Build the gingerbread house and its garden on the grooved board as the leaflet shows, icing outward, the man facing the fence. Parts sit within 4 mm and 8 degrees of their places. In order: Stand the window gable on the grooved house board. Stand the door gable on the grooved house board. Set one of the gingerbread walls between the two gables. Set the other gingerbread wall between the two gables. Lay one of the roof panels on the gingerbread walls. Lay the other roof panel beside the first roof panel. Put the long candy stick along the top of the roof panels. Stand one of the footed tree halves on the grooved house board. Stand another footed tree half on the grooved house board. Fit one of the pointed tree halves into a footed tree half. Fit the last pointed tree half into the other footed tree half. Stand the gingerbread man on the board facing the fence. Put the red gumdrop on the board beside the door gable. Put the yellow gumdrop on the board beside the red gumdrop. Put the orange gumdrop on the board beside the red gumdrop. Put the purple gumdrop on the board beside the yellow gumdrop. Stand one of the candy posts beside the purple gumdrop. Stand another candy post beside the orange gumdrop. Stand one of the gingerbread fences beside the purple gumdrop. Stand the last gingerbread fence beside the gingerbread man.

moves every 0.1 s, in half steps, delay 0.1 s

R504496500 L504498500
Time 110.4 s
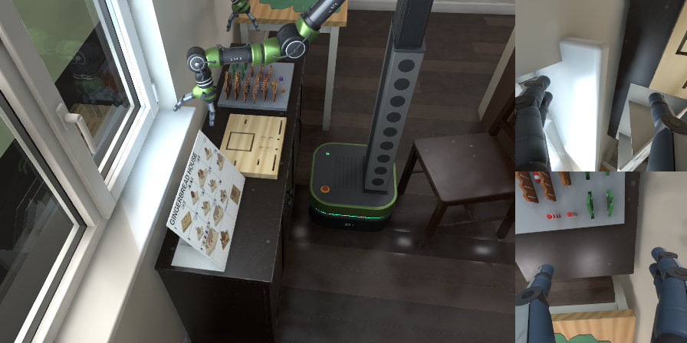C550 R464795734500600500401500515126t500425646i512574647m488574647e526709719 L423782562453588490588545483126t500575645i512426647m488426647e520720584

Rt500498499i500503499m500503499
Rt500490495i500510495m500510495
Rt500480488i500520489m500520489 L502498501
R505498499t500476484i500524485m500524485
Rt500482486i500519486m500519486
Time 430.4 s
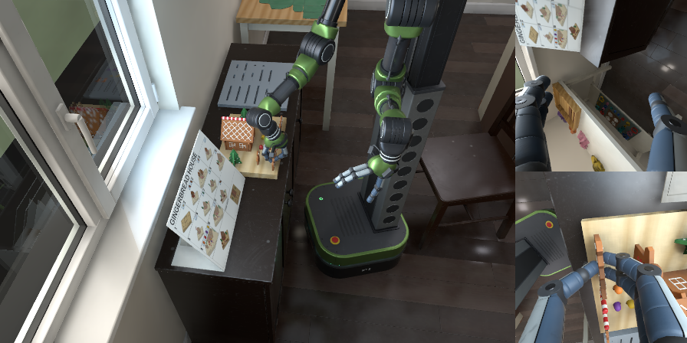C550 R499824541490599510401489513001t500490644i512509646m488508646e543734595 L562769454435573479574567505126t500575645i512426647m488426647e598741547

R501506505489500503500
R501506505490500501500
hold
hold
R502498501
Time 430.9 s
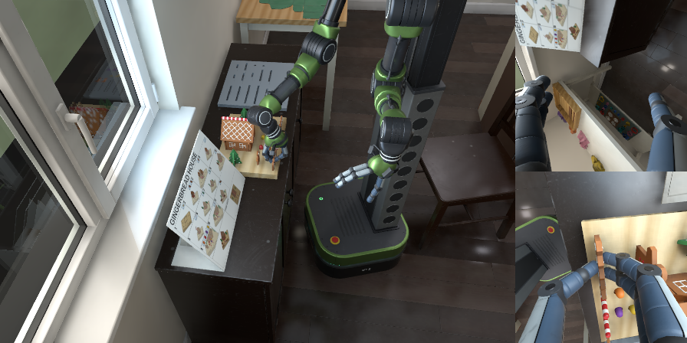C550 R499825541490599504402489514002t500490644i512509646m488508646e544736598 L562769455435573478574567505126t500575645i512426647m488426647e598741547

hold
hold
R502504504
R502510504
R501514505
R501514505t500509496i500491497m500490496
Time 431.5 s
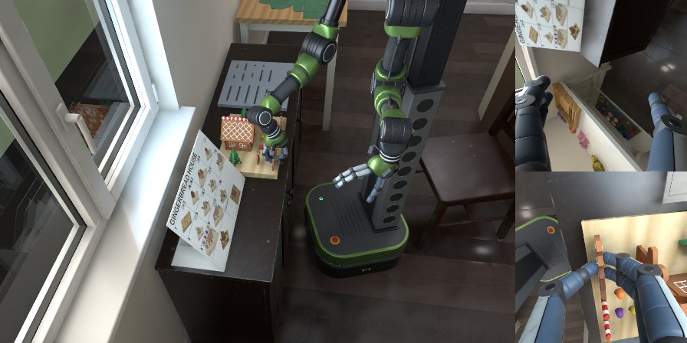C550 R499826541490599504402489514002t500490644i512509646m488508646e544736598 L562769455435573478574567505126t500575645i512426647m488426647e598741547

Rt500503499i500497499m500497499
Rt500499500i500501500m500501500
Rt500498500i500502500m500502500
Rt500497500i500503500m500503500
Rt500496500i500504500m500504500
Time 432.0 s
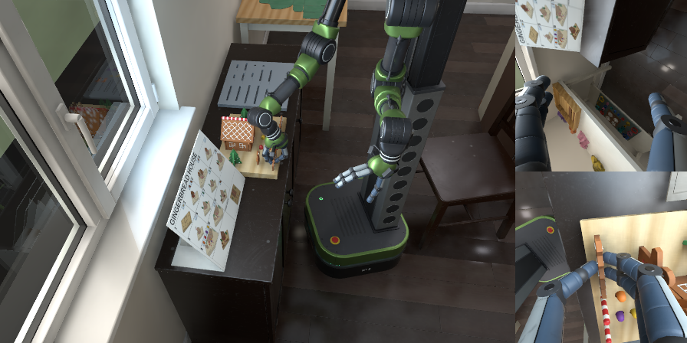C550 R499828542490599504402489514006t500487645i512510646m488510647e544736598 L562769455435573479574567505126t500575645i512426647m488426647e598741547

Ri500504500m500504500
Ri500504500m500504500
Rm500503500
Rt500499500
Rt500499501
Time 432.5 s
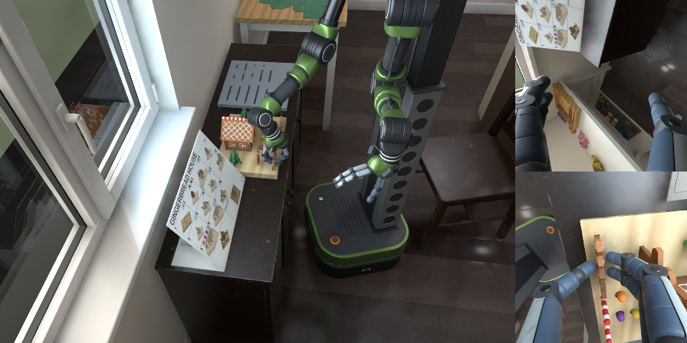C550 R499828542490599504402489514014t500484645i512515646m488515647e544736598 L562769455435573479574567505126t500575645i512426647m488426647e598741547

Ri500501500
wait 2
R502478501
R502456501t500496500i500504500m500504500
R509432501499502502500t500487500i500512500m500513500
R519418499496502502500t500480500i500520500m500520500
R541402496493506505500t500483500i500518500m500518500
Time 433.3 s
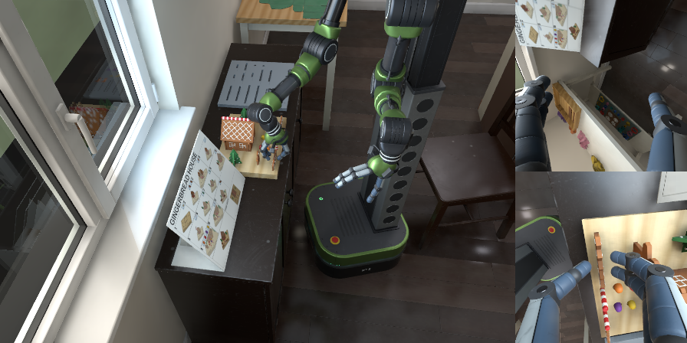C550 R500819542489599503402489514039t500471646i512527647m488527647e548738601 L562769454435573479574567505126t500575645i512426647m488426647e598741547

R561392494489508507500i500511500
R576388493485510510500
R576394493485510510500
R566412494486510508500
R550432497490508506500
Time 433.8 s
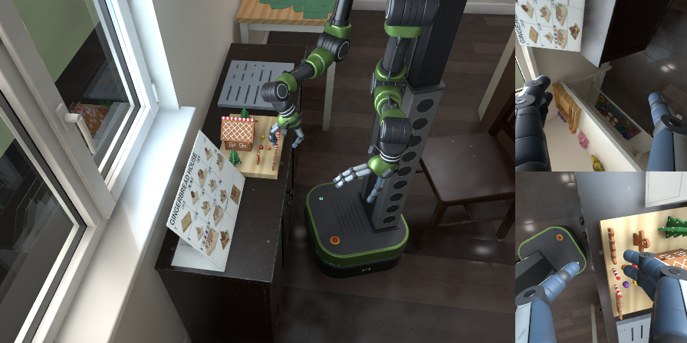C550 R511800540483599496403485521059t500461646i512537646m488538647e559743610 L562769455435573479574567505126t500575645i512426647m488426647e598741547

R532458497
hold
hold
hold
hold
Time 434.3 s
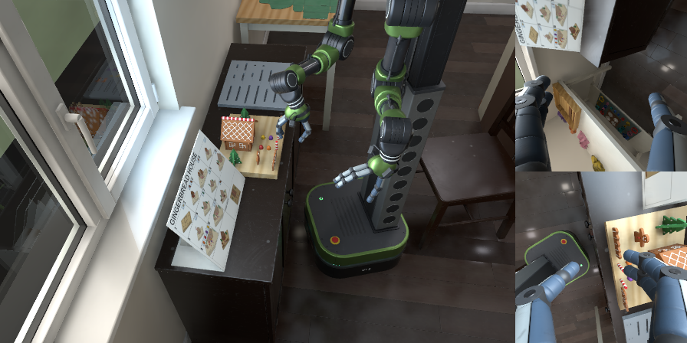C550 R516793539482598493404484524059t500461646i512537646m488538647e564744615 L562769455435573479574567505126t500575645i512426647m488426647e598741547

hold
hold
hold
hold
hold
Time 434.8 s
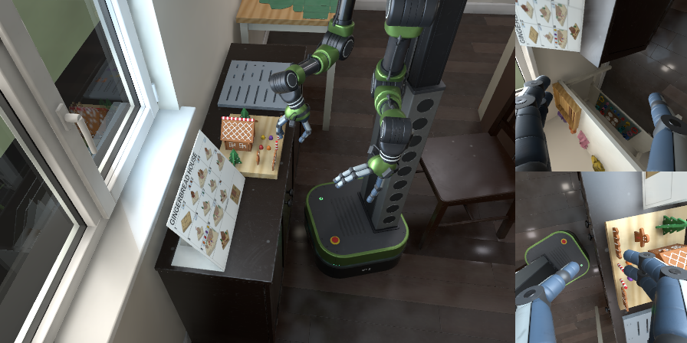C550 R516793539482598493404484524059t500461646i512537646m488538647e564744614 L562769455435573478574567505126t500575645i512426647m488426647e598741547

hold
hold
hold
hold
hold
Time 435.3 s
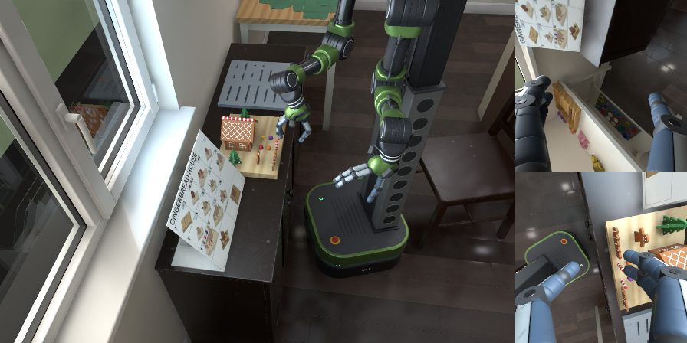C550 R516793539482598493404484524059t500461646i512537646m488538647e564744614 L562769455435573478574567505126t500575645i512426647m488426647e598741547

done
